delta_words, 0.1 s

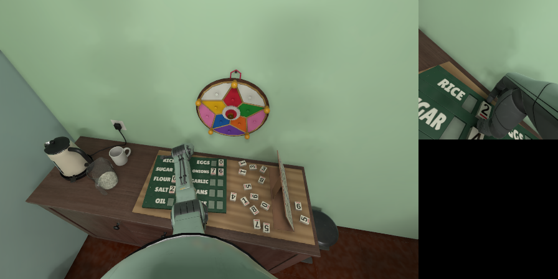R -142 918 650, 0 100 1, 6 -1 100, 29, tips 20 23 149, 20 89 150, 8 53 81, -13 50 72. Base. Head -16 49. Camera 968, 0 75 66, 100 0 0

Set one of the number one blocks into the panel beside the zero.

R open 1t500499500i500501500m499500506r500499506 B500500500
